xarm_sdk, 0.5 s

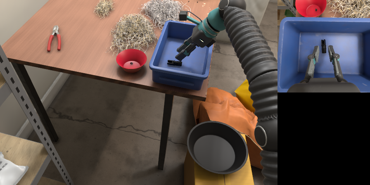R 467 -622 65, 55 3 -83, 6 -100 1, 29. Camera 411 101 649, 19 -64 -75, -96 -28 -1
arm.set_servo_cartesian([466.7, -621.7, 64.5, 179.5, -33.6, 3.6])
arm.set_gripper_position(255)

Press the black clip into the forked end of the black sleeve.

arm.set_servo_cartesian([475.6, -619.9, 92.9, 179.3, -37.5, -3.2])
arm.set_gripper_position(257)
